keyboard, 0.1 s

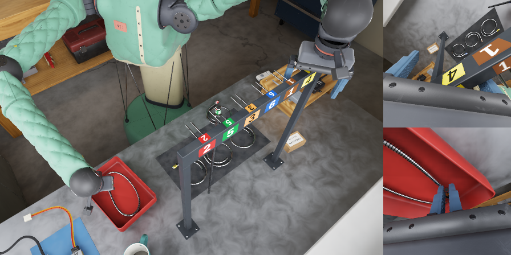R -331 983 420, -4 94 34, -99 0 -12, 9. L 297 530 491, 0 100 0, -96 0 27, 110. Camera 1009, 0 82 57, 100 0 0

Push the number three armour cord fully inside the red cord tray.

R> z21
